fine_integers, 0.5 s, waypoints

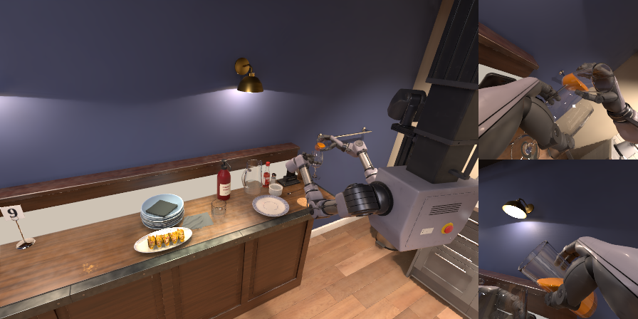R 761 -50 312, 37 80 -46, 62 16 77, 53, tips 14 12 124, 23 79 125, 5 81 125, -14 81 122, -35 78 109. L 692 4 233, -9 -98 -18, -100 9 0, 73, tips 16 -6 125, 25 -94 126, 5 -95 125, -15 -91 121, -37 -91 108. Base. Camera -573 837 864, 88 -22 -41, -22 -97 5
76135,-4960,31224,-12141,-23581,-16016,5307,1380,1173,12438,2338,7880,12516,500,8079,12529,-1386,8147,12174,-3452,7782,10937,69170,359,23341,12693,-13828,10592,7350,1564,-620,12536,2479,-9392,12588,500,-9547,12480,-1478,-9146,12117,-3725,-9071,10833,0,0,0

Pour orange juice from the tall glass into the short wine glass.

76762,-4078,31404,-11770,-24948,-16444,3840,1618,4507,11743,2253,6241,12222,500,6983,12311,-1386,7846,12146,-3451,7678,10942,69226,368,23407,12690,-13832,10597,5865,1849,-3225,12278,2478,-7979,12754,400,-8552,12430,-1503,-9168,12121,-3767,-9114,10833,-12,15,1
